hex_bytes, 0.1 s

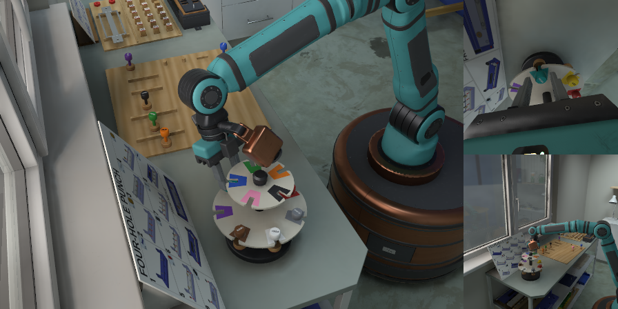R -21 826 763, 24 95 -22, 70 -1 71, 37. Camera 956, -2 70 71, 100 2 0

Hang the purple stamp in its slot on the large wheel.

8AE82374D80280381DA9B
